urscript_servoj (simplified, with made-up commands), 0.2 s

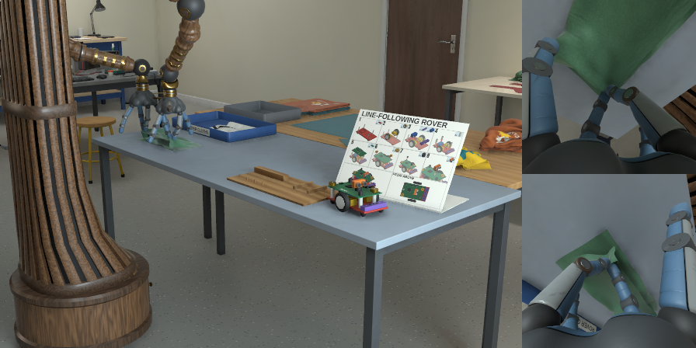R joints 34 49 -136 81 43 -50 -18, 435 -107 836, 0 0 -100, -18 98 0, 0, tips 0 -9 179, 129 0 171, 0 8 180, -115 0 177. L joints -56 -9 32 82 5 -74 103, 439 139 837, 0 0 -100, -17 -99 0, 0, tips 0 5 179, 116 0 177, -1 -10 183, -116 0 177. Torso joints 744. Base. Camera -1114 -2597 1467, 61 74 -27, 77 -64 -1
right: servoj([0.5921, 0.8628, -2.3690, 1.4072, 0.7571, -0.8754, -0.3132])
right: rq_move(255)
right: set_thumb([0.000, -0.009, 0.179])
right: set_index([0.129, 0.000, 0.171])
right: set_middle([0.000, 0.008, 0.180])
right: set_ring([-0.115, 0.000, 0.177])
left: servoj([-0.9736, -0.1601, 0.5604, 1.4264, 0.0859, -1.2874, 1.7982])
left: rq_move(255)
left: set_thumb([0.000, 0.005, 0.179])
left: set_index([0.116, 0.000, 0.177])
left: set_middle([-0.001, -0.010, 0.183])
left: set_ring([-0.116, 0.000, 0.177])
set_torso([0.744])
set_base([0.000, 0.000, 0.0000])

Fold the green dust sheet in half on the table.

right: servoj([0.5921, 0.8587, -2.3708, 1.4030, 0.7537, -0.8734, -0.3121])
right: set_thumb([0.000, 0.016, 0.162])
right: set_middle([0.000, -0.028, 0.151])
right: set_ring([-0.116, 0.000, 0.176])
left: servoj([-0.9742, -0.1634, 0.5556, 1.4239, 0.0867, -1.2817, 1.8028])
left: set_thumb([0.000, -0.021, 0.161])
left: set_middle([0.000, 0.033, 0.152])
set_base([0.000, 0.000, 0.0004])
